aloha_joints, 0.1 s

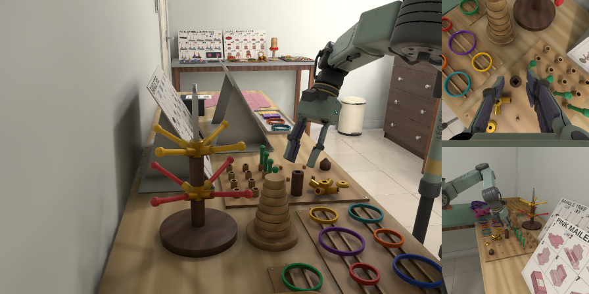R joints -4 111 90 136 95 98 -144, 488 -282 96, 50 8 -86, 20 -98 3, 42. Torso joints 614. Base. Camera 1105 224 399, -57 -75 -34, -80 60 0
[-0.073, 1.944, 1.577, 2.377, 1.656, 1.705, -2.506, 0.35, 0.614, 0.000, 0.000, 0.000]

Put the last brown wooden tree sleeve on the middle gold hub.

[0.023, 1.934, 1.655, 2.360, 1.662, 1.730, -2.587, 0.35, 0.614, 0.000, 0.000, 0.000]
